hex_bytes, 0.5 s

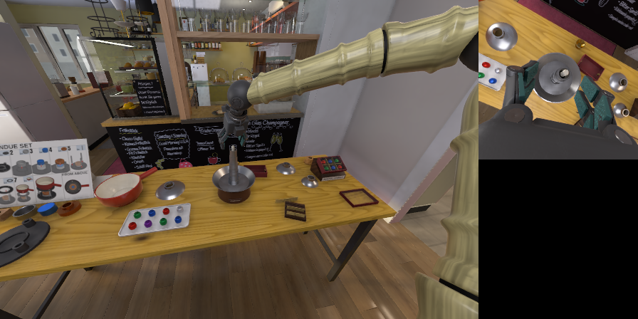R -32 299 620, -17 89 43, 94 0 35, 77. Base. Camera 1444, 0 53 85, 100 0 0

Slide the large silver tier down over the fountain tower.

8DB359A2B8988EF7124FD800800800
